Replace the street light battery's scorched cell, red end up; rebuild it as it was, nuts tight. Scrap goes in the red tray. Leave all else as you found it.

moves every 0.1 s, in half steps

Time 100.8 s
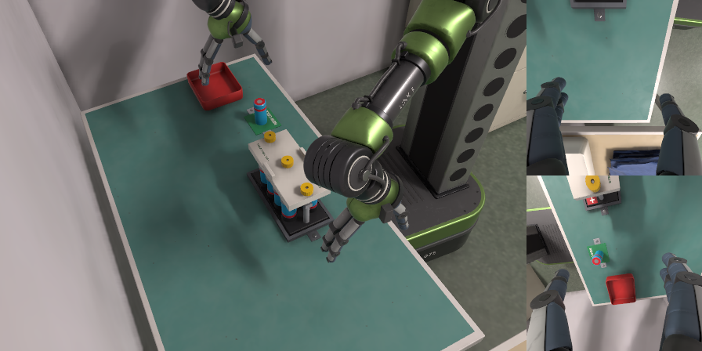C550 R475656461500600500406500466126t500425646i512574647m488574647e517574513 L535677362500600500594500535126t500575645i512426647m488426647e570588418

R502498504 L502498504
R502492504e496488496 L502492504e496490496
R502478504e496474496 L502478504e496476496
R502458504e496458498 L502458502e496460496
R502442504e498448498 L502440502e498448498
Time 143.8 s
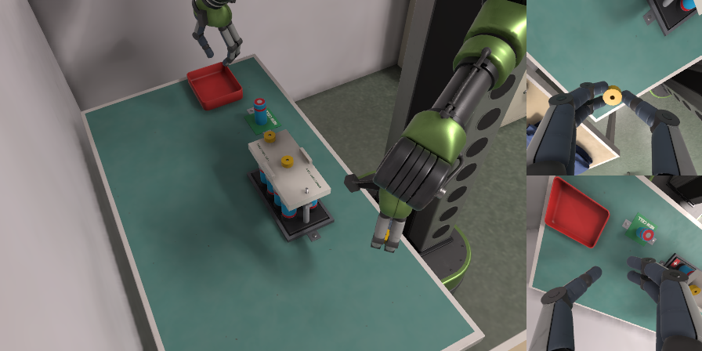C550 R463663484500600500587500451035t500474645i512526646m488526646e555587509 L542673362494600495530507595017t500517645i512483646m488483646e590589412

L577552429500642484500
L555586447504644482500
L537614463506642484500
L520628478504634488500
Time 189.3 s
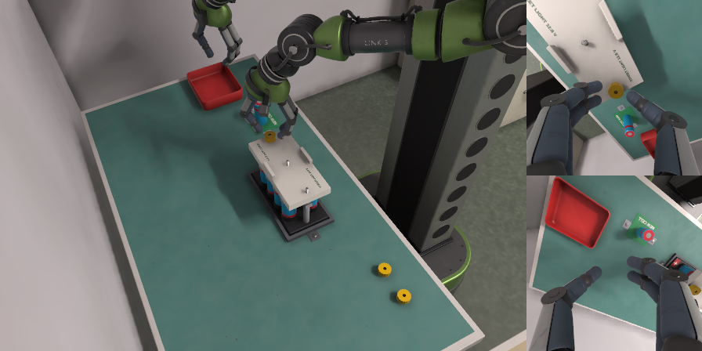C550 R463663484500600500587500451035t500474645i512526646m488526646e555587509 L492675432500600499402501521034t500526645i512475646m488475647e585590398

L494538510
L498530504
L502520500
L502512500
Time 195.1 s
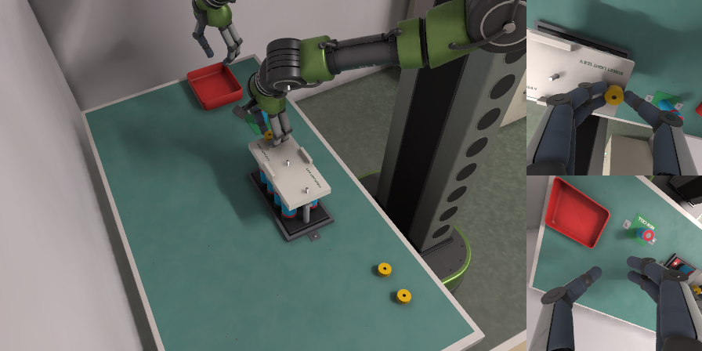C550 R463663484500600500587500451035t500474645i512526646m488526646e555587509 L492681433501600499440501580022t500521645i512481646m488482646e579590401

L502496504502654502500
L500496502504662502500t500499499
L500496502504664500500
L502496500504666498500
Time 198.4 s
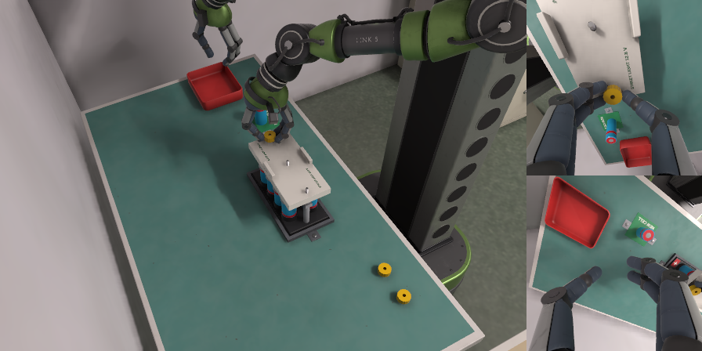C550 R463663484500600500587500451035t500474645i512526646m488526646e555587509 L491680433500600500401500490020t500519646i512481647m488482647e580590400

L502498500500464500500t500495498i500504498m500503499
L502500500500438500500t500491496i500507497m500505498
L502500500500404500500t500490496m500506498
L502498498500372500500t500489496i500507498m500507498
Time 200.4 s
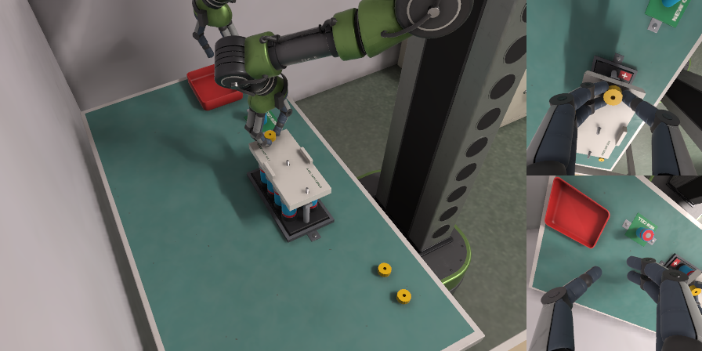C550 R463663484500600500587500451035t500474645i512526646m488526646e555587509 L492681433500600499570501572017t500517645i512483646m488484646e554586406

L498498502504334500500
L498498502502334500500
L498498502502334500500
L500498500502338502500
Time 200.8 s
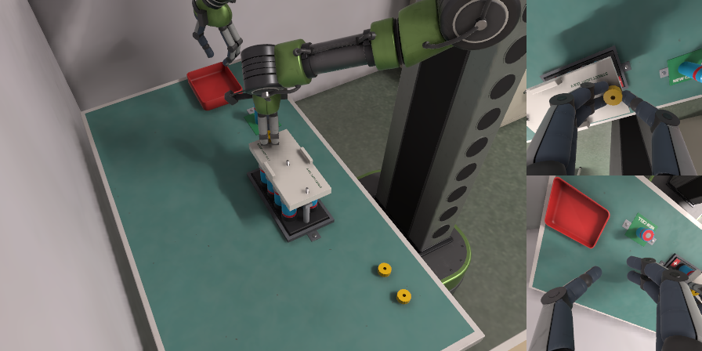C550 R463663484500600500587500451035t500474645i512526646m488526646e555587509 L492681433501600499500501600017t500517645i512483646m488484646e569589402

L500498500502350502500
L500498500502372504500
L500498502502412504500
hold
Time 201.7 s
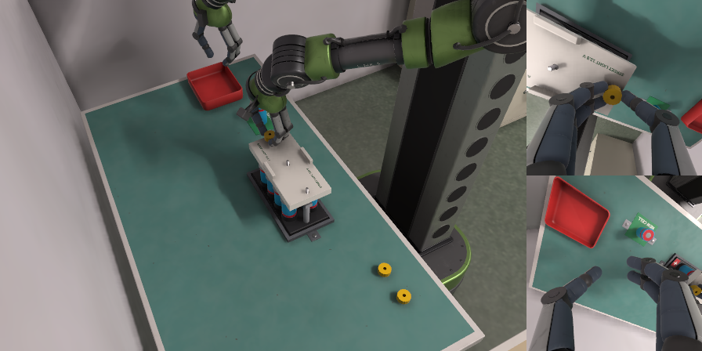C550 R463663484500600500587500451035t500474645i512526646m488526646e555587509 L492680433500600500427500569017t500517645i512483647m488483646e581590400

L502498500500552500500t500498499i500502499m500502499
L502498500500594500500t500501500i500499500m500499500
L502498500500626500500t500502500i500498500m500498500
L502498502502650500500t500502500i500497500m500496500
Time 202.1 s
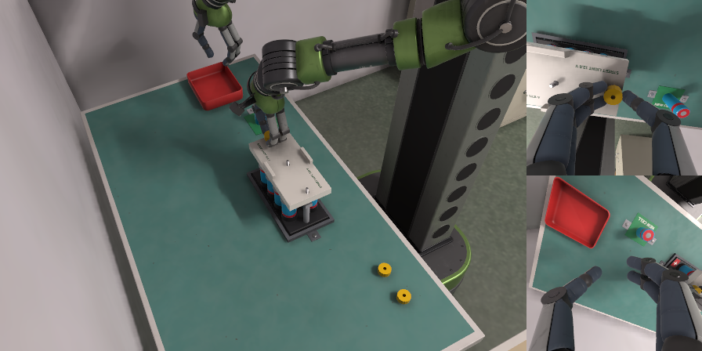C550 R463663484500600500587500451035t500474645i512526646m488526646e555587509 L492680433500600499458501591020t500519646i512481647m488483646e576590401

L504498502502662500500t500503500i500496500m500496500
L504498502504668500500
L504498500502670500500m500498500
L504496500502670498500t500501500
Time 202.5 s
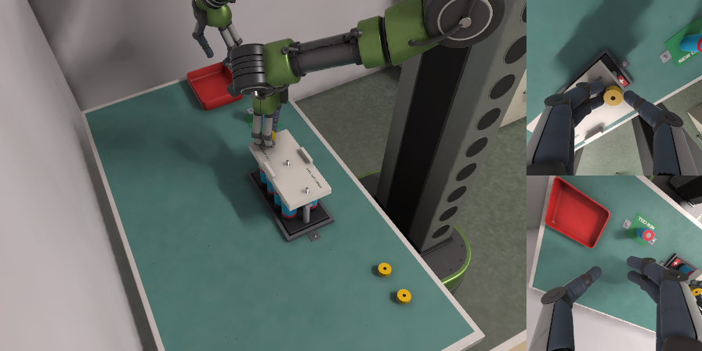C550 R463663484500600500587500451035t500474645i512526646m488526646e555587509 L492681433499600499532501595026t500522646i512478647m488479646e562588404

L504496500500668498500t500501500
L504496498500668498500
L504498498498668498500
L504498498498668498500
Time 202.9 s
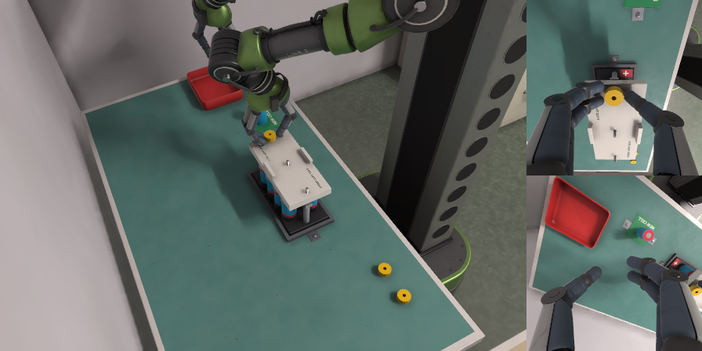C550 R463663484500600500587500451035t500474645i512526646m488526646e555587509 L492681433498600501597502523028t500523646i512477647m488478646e550584409

L504498498498668498500
L502496498498668498500m500499500
L504498498498668498500
L502498498498668500500
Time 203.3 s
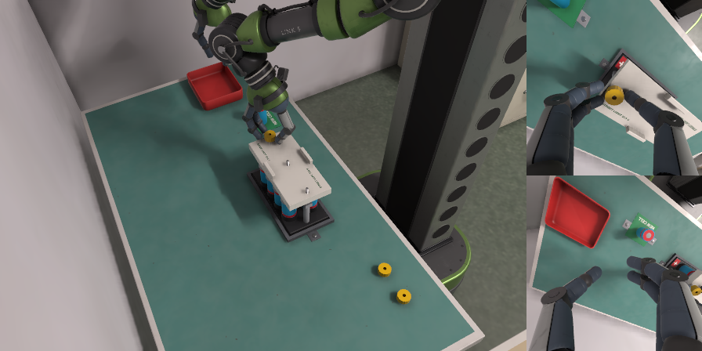C550 R463663484500600500587500451035t500474645i512526646m488526646e555587509 L492680433499600501579502438028t500523646i512477647m488478646e549583414

L502498498498668500500
L500498498498668500500
L502498498496668500500
L502498498498668502500
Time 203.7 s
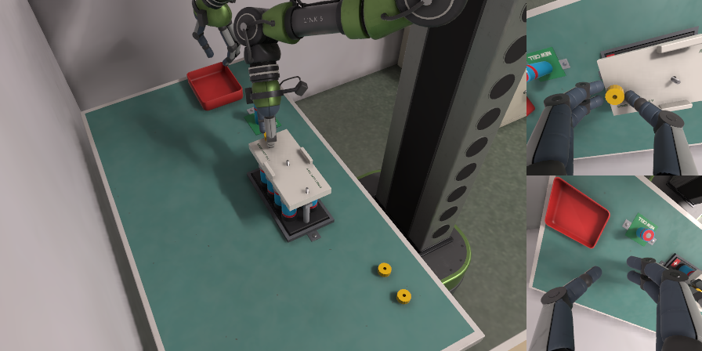C550 R463663484500600500587500451035t500474645i512526646m488526646e555587509 L492681433500600502501502400028t500523646i512477647m488478646e559587412

L502498498498670502500
L502498498500670502500
L502498498500666502500
L502498500500652504500
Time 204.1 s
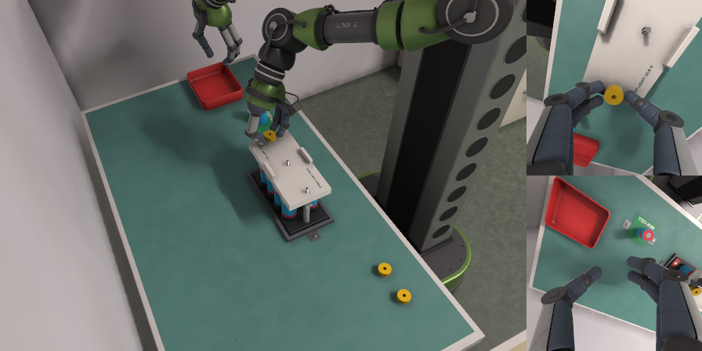C550 R463663484500600500587500451035t500474645i512526646m488526646e555587509 L492681433502600501422502437028t500523646i512477647m488478646e573590405

L500496500500630506500
L498496500502588506500
hold
hold
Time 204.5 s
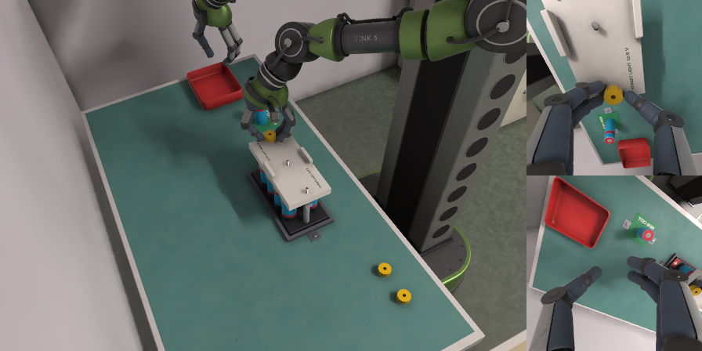C550 R463663484500600500587500451035t500474645i512526646m488526646e555587509 L491680433500600500401500489028t500523646i512477647m488478646e580590401

L500500500500506502500
L502500500
hold
hold
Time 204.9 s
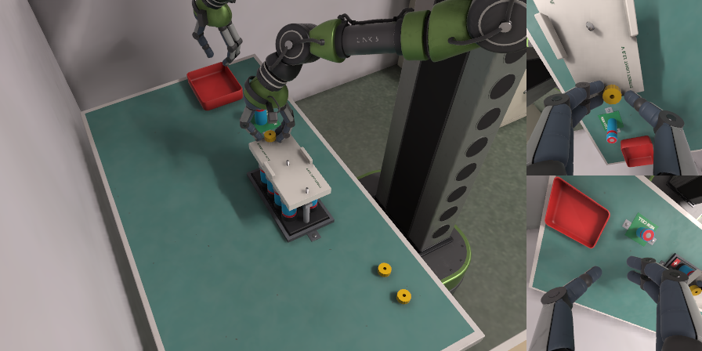C550 R463663484500600500587500451035t500474645i512526646m488526646e555587509 L491680433499600500400499492028t500523646i512477647m488478646e581590400

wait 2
L502500500500498498500t500495500i500506500m500504500
L502500500500496498500
L502500500500492500500t500495500i500506500m500504500
L502498500500484500500t500496500i500505500m500504500
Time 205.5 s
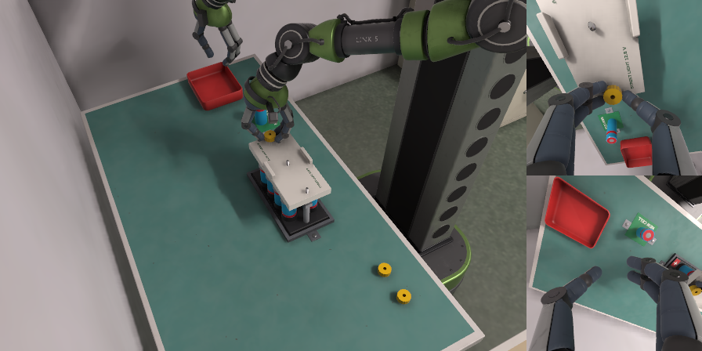C550 R463663484500600500587500451035t500474645i512526646m488526646e555587509 L491680433500600500400500491021t500519646i512481647m488480646e580590400

L502498500500464500500t500499500i500501500m500504501
L502498500500438500500t500497499i500503499m500501500
L504500500500404500500t500493497i500506497m500503498
L502500498500372500500t500491497i500507498m500504498
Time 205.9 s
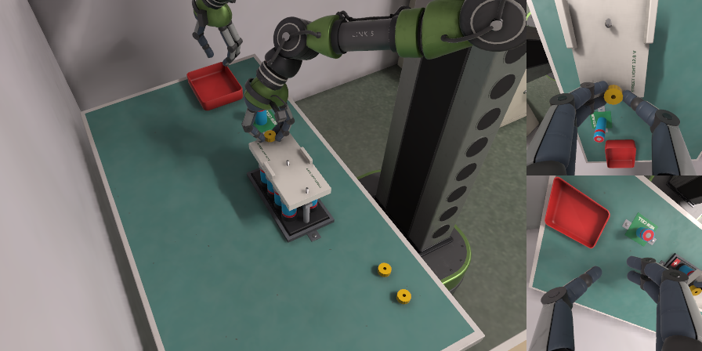C550 R463663484500600500587500451035t500474645i512526646m488526646e555587509 L492680433501600501407501464018t500518646i512483647m488483647e578590402

L502498498500350500500t500492497i500505498m500503498
L504498498498338500500t500491497
L504498500496334500500t500491497i500506498m500504499
L506496500496334498500t500490497i500507498m500505499
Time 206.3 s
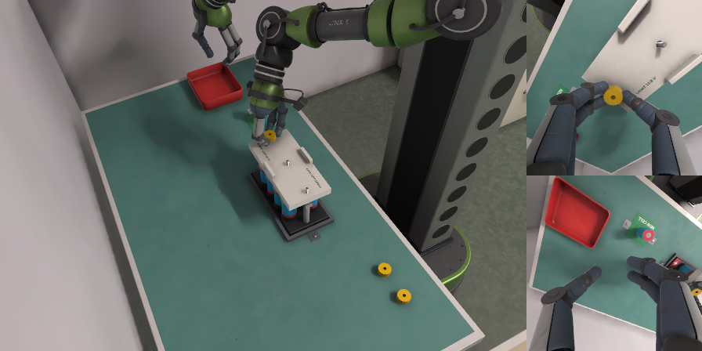C550 R463663484500600500587500451035t500474645i512526646m488526646e555587509 L492681432500600502462502408017t500518645i512484647m488483646e566588409

L506496500498334498500t500489496i500508498
L506496502498334498500m500505498
L504498502498334498500
L504498502500334496500
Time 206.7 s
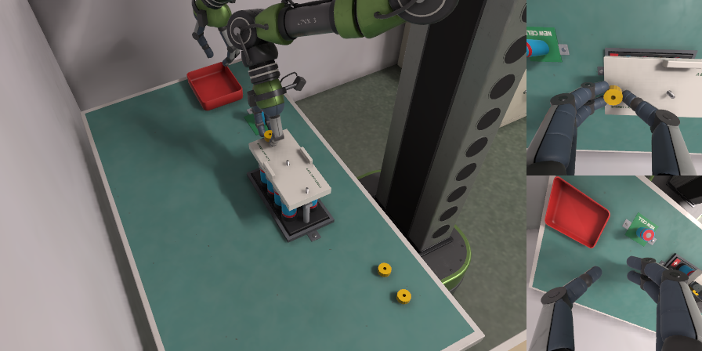C550 R463663484500600500587500451035t500474645i512526646m488526646e555587509 L492680432499600501547501412017t500518645i512484647m488484646e553585414

L504496502500334496500
L504496504502334496500
L504496504502334498500
L502498504502334498500
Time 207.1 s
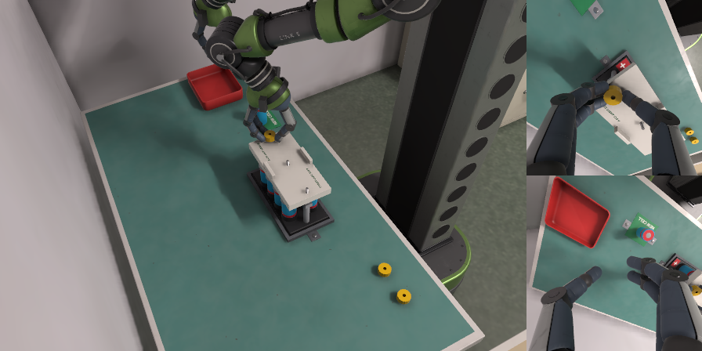C550 R463663484500600500587500451035t500474645i512526646m488526646e555587509 L492680433499600500595501470017t500518645i512484647m488483646e547583412

L502498504502334498500
L502498504502334498500
L500498504502334498500
L500498504502332498500
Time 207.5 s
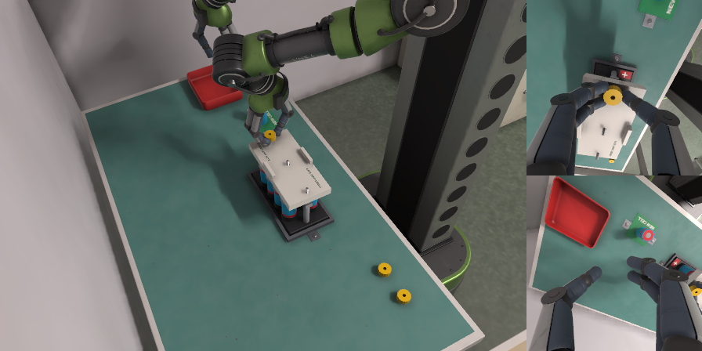C550 R463663484500600500587500451035t500474645i512526646m488526646e555587509 L492680433499600499577501563017t500517645i512484647m488483646e555586406

L500496502502332498500
L500498502502334500500
L500498500502334500500
L500498500500338500500t500493498i500506498m500503500
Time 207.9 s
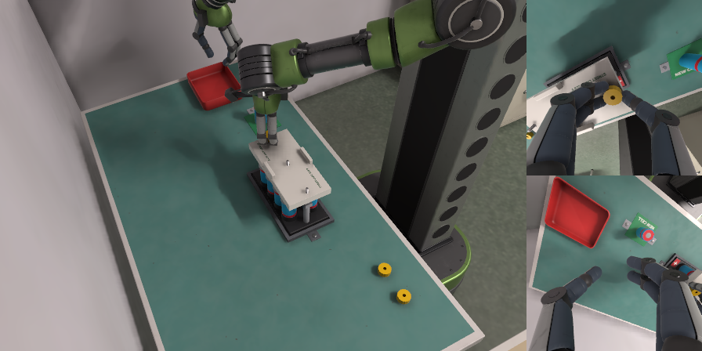C550 R463663484500600500587500451035t500474645i512526646m488526646e555587509 L492680433500600499510501599017t500517645i512484647m488483646e569589402

L500498500502352502500
L500498500502372502500t500492497m500504499
L500498502502414504500t500490496i500507497m500505498
L500498502502452504500t500489496i500508497m500506498
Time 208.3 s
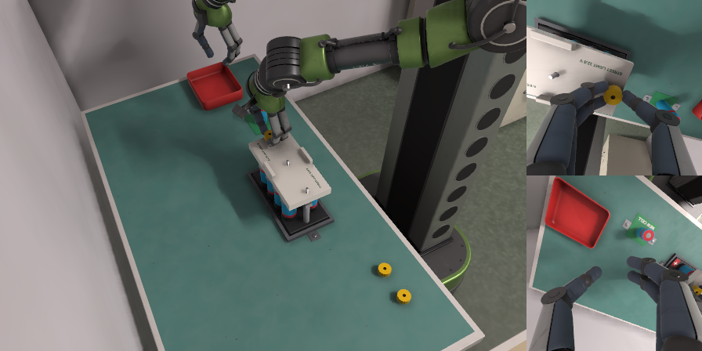C550 R463663484500600500587500451035t500474645i512526646m488526646e555587509 L492680433501600500434501575017t500517645i512483647m488483646e580590400

hold
Lt500493498i500507498m500504499
Lt500494498
hold
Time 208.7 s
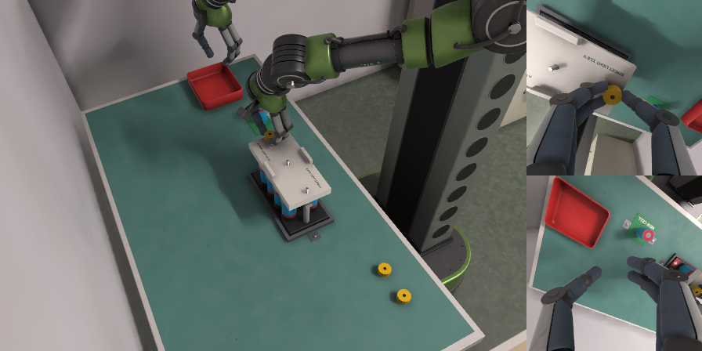C550 R463663484500600500587500451035t500474645i512526646m488526646e555587509 L492680433500600500428500569017t500517645i512483647m488483646e581590400

L502498500500504500500t500495498i500505498m500503499
L502498500500524500500t500498499i500502499m500501499
L502498500500552500500t500501500i500499500m500499500
L504500500500592500500t500502500i500498500m500498500
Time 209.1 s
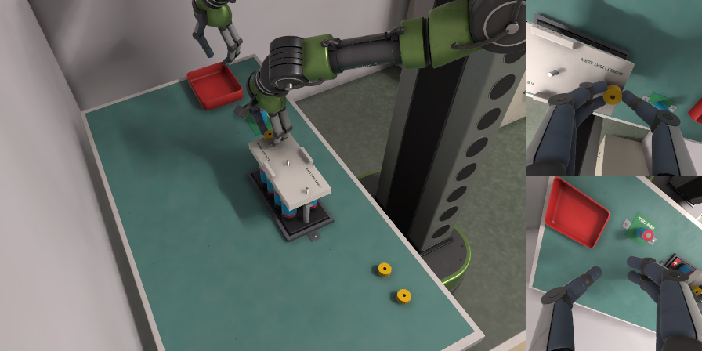C550 R463663484500600500587500451035t500474645i512526646m488526646e555587509 L492680433500600500439500579020t500519645i512482647m488482646e580590400

L504498500500626500500t500503500i500497500m500496500
L504498502502650500500t500503500i500496500m500496500
L502498502502662500500m500498500
L502498502502666500500t500502500m500499500
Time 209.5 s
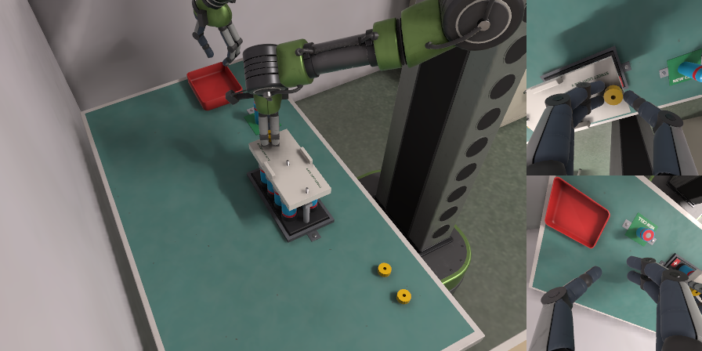C550 R463663484500600500587500451035t500474645i512526646m488526646e555587509 L492680433499600499511501599026t500522645i512478647m488479646e570589402

L502498502502668498500
L504496500502668498500
L504496500500668498500m500499500
L504496498500668498500
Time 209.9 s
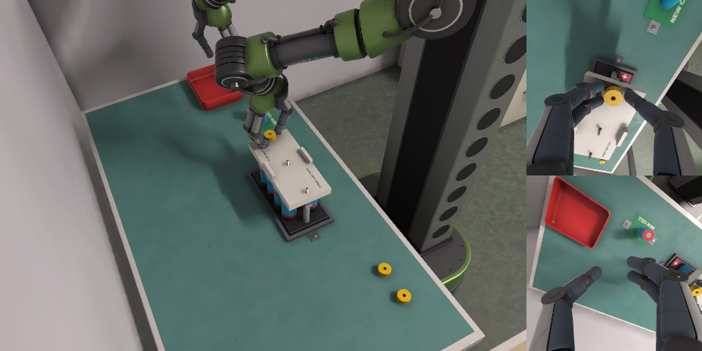C550 R463663484500600500587500451035t500474645i512526646m488526646e555587509 L492680433498600500584501554028t500523645i512477647m488478646e555586406

L504496498498668498500
L504496498498668498500
L504498498498668498500
L504498498498668498500
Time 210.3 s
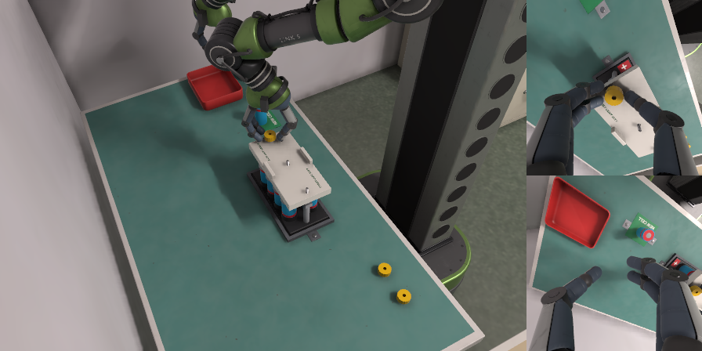C550 R463663484500600500587500451035t500474645i512526646m488526646e555587509 L492680433499600501595502468028t500523645i512477647m488478646e548583412

L504498498498668498500
L502498498498668498500
L502498498498668500500
L500498498498668500500
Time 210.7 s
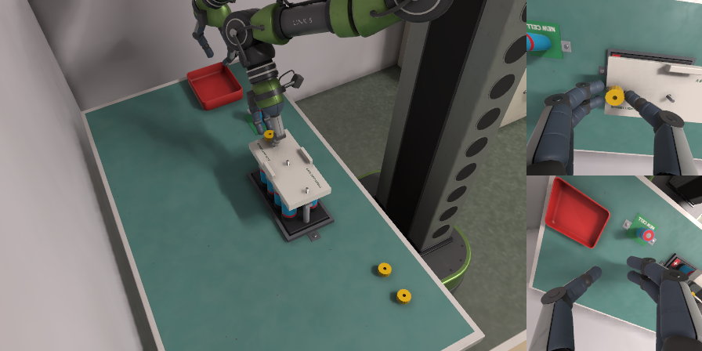C550 R463663484500600500587500451035t500474645i512526646m488526646e555587509 L492680433500600502544502410028t500523645i512477647m488478646e553585414

L502498498498668500500
L502498498498670502500
L502498498498670502500
L502498498500670502500
